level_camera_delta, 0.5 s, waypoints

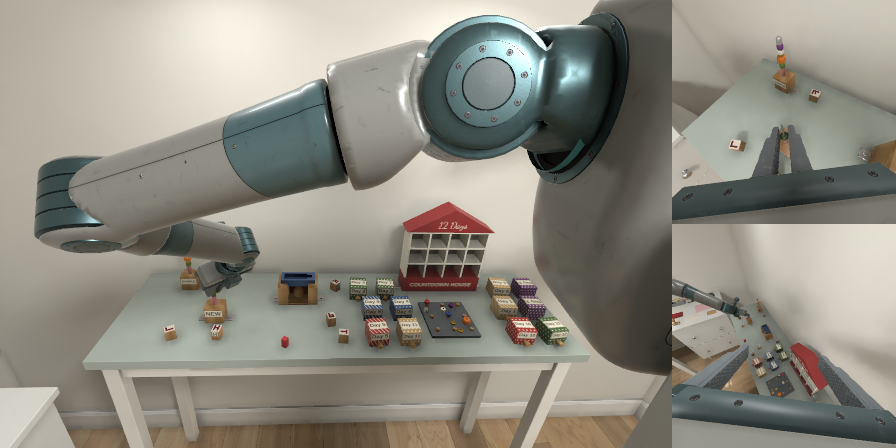R 455 64 752, -69 65 32, 52 13 85, 128. L -310 563 745, -45 77 44, 70 0 72, 15. Base. Camera 662, 2 43 90, 100 -4 0

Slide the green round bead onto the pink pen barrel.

R500500500500500500500 L500502500500500500511 B500500500
